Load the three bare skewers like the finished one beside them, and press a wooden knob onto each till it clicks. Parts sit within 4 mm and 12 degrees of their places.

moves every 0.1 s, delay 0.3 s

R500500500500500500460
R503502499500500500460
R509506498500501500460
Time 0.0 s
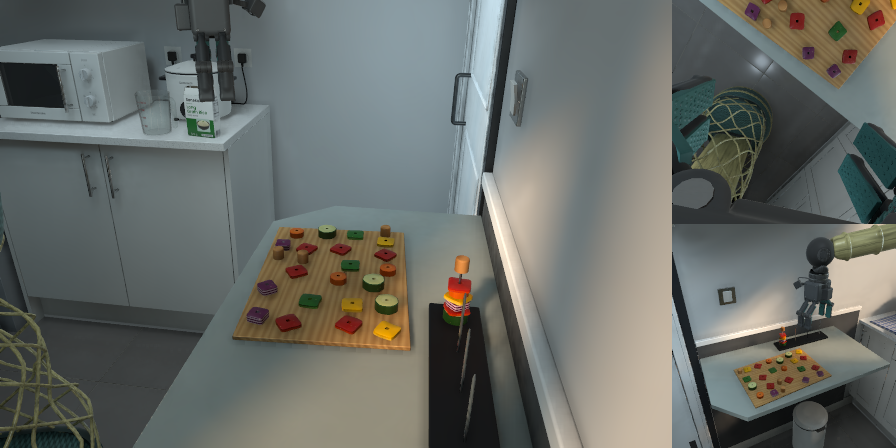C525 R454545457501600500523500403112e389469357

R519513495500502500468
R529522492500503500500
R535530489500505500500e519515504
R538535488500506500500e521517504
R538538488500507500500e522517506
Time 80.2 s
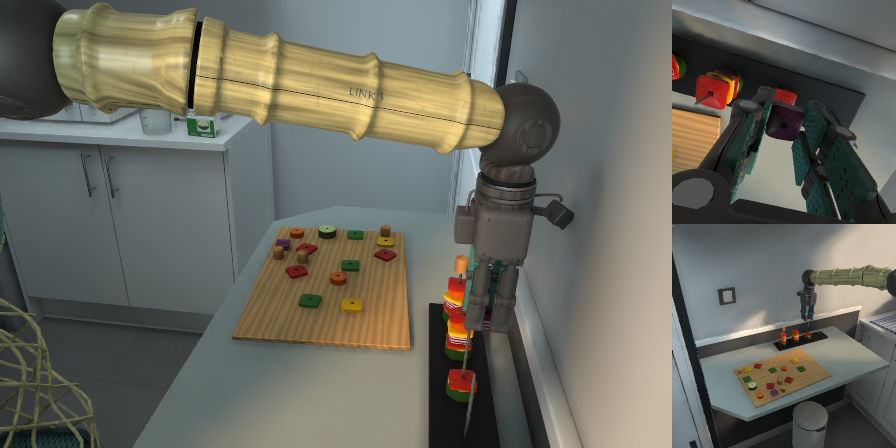C525 R548596384500600500485500401028e430518370

R497506501
R499507501
R500510501
R500514501
R499525500e504513498
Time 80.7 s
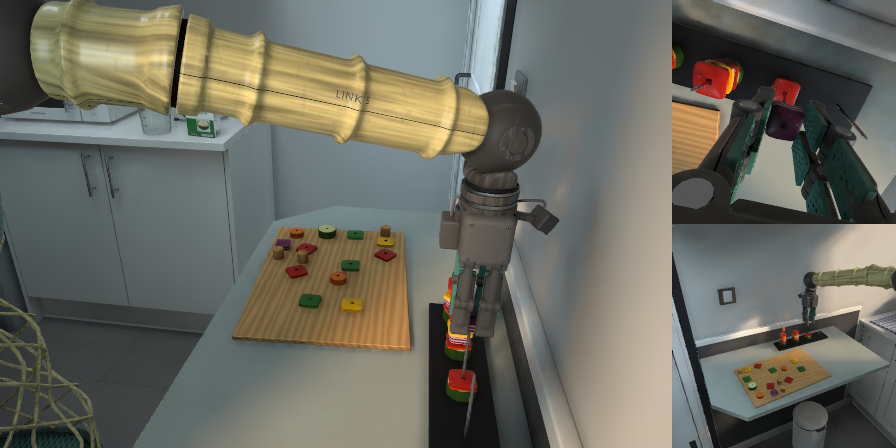C525 R544598384500600500485500401028e427517366

R499533500e505517498
R500531500e504514500
R500524501e504511501
R499515501e502507500
R498511501e502505500
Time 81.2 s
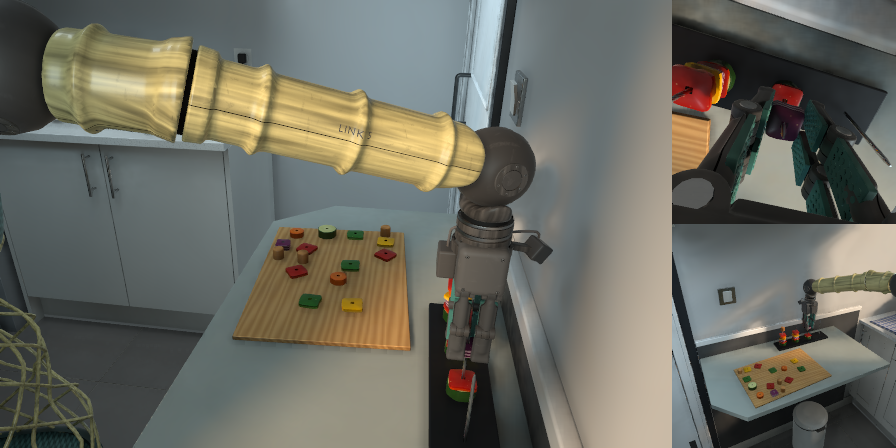C525 R544609384500600500485500401028e429522366

R499505501e501503500
Re500502499
hold
hold
hold
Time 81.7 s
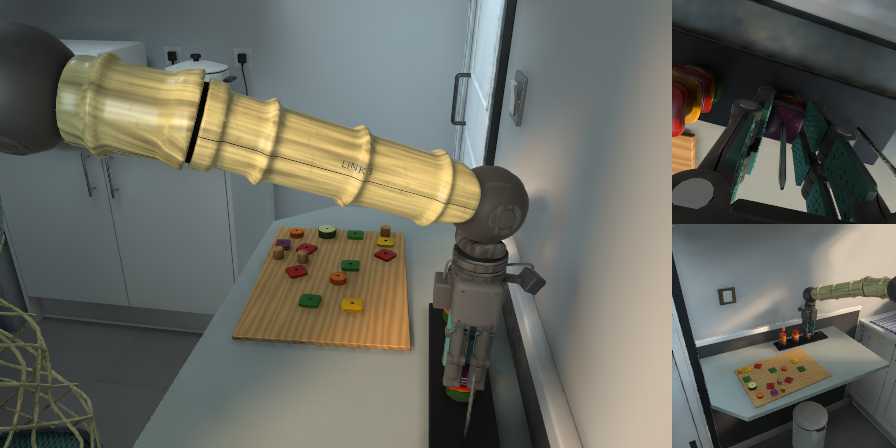C525 R544618384500600500485500401028e430526366

R500499501500500500510
hold
hold
hold
hold
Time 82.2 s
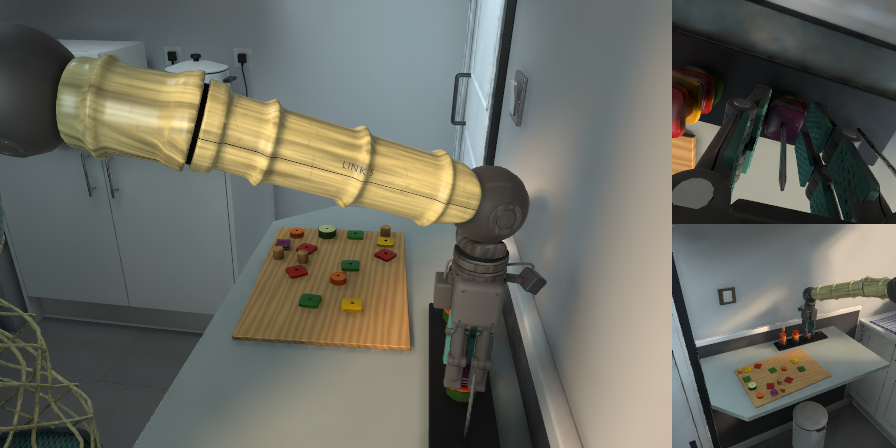C525 R544618384500600500485500401039e430526366

R499500500
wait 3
R500492501
R500483501
R499468501
R498457502500500500507
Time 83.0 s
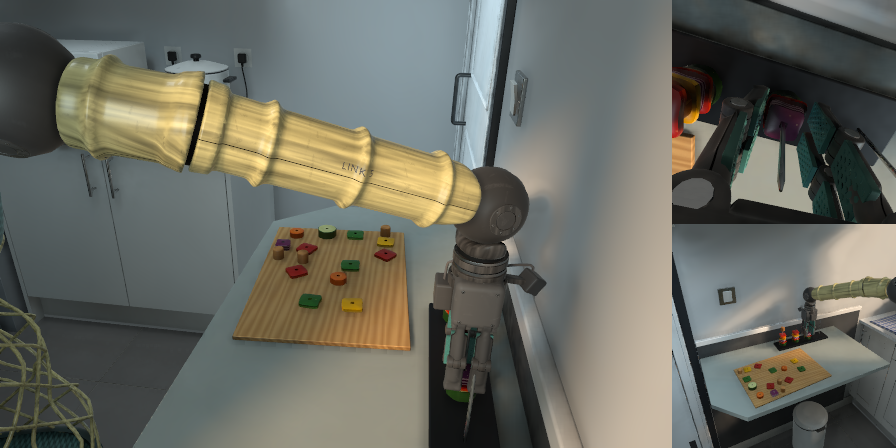C525 R544618384500600500485500401038e430526366

R498453508500499500500
R497455516499496500500e496480504
R496464528499491500500e497484505
R495474538500486500500
R493485545500483501500
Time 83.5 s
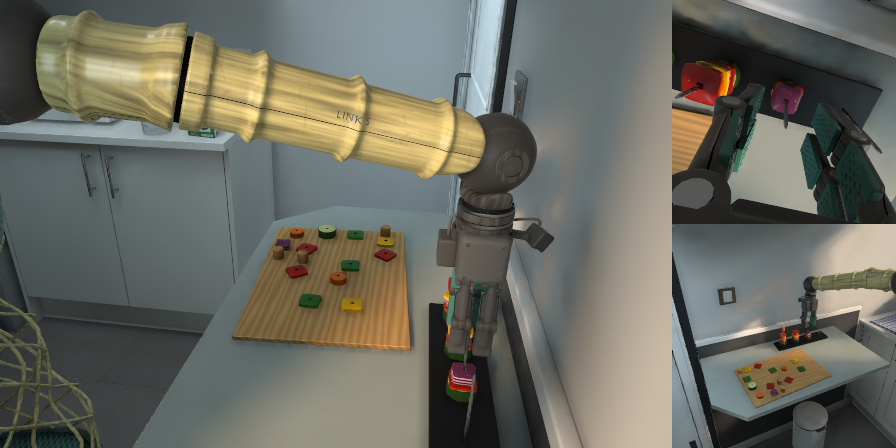C525 R544601385500600501486501401045e428518366

R493492547500482501500
R493499546500481500500
R493503546500481500500e505499512
R493506545500481500500e506502512
R493508545501482500500e507502515
